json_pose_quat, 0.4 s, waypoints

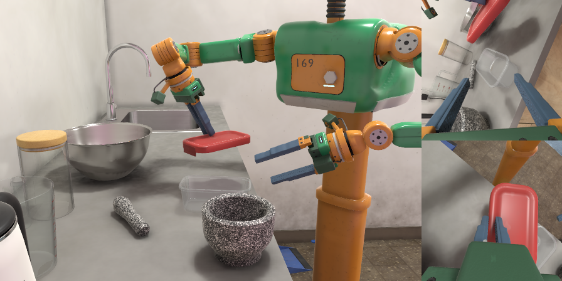R 261 -230 146, -43 19 -88, 19 97 11, 11. L 301 -12 102, 39 -83 -40, -69 2 -73, 80. Camera 960 418 378, -71 -65 -26, -67 74 -1
{"right": {"position": [0.261, -0.230, 0.146], "rotation": [0.228, -0.082, -0.967, -0.077], "gripper": 0.011}, "left": {"position": [0.301, -0.012, 0.102], "rotation": [0.060, 0.437, -0.712, 0.546], "gripper": 0.080}}

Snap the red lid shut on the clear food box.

{"right": {"position": [0.296, -0.180, 0.146], "rotation": [0.206, -0.289, -0.927, -0.123], "gripper": 0.009}, "left": {"position": [0.288, -0.011, 0.081], "rotation": [0.149, 0.588, -0.587, 0.535]}}
